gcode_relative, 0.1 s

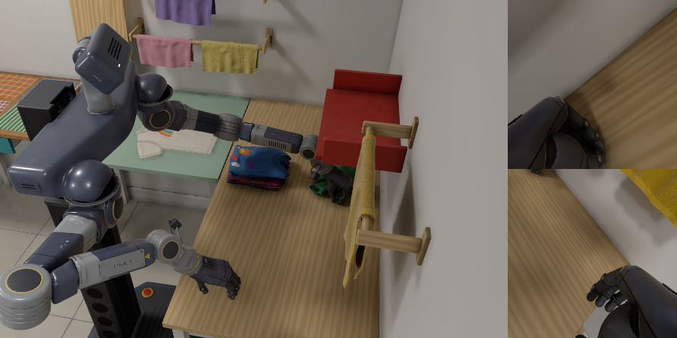R 368 -230 952, 0 0 -100, 94 35 0, 46, tips 15 17 124, 21 77 126, 4 78 125, -13 78 122, -28 80 109. L 677 302 815, 0 0 -100, -100 5 0, 0, tips 15 -34 125, 22 -50 125, 4 -49 126, -13 -48 122, -28 -49 109. Base. Camera 591 -945 1982, -13 75 -64, 99 17 0

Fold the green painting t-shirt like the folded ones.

T1 G91 G1 X0.0 Y0.0 Z0.0 A0.0 B0.0 C0.0 S45.8
T2 M100 (thumb) 1.0 -4.3 -3.1
T2 M100 (index) -0.5 2.2 -1.5
T2 M100 (middle) -0.1 1.6 -0.6
